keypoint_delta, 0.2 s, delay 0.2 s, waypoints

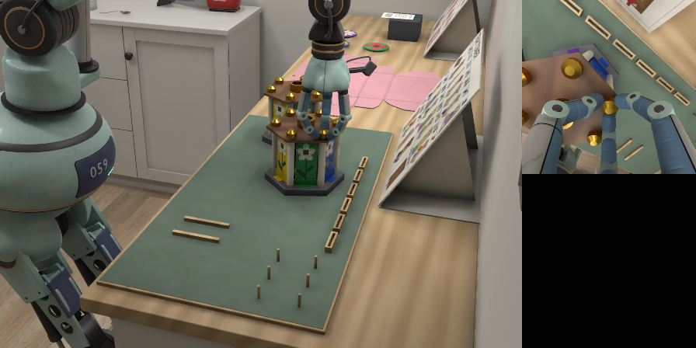R 122 489 1113, 0 100 0, -19 0 -98, 16, tips 0 -16 147, 14 8 146, -14 8 146. Base. Camera 634, 0 46 89, 100 0 0

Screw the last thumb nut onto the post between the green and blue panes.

R499500499514500473487500526t500505498i493497497m505496498 B500500500
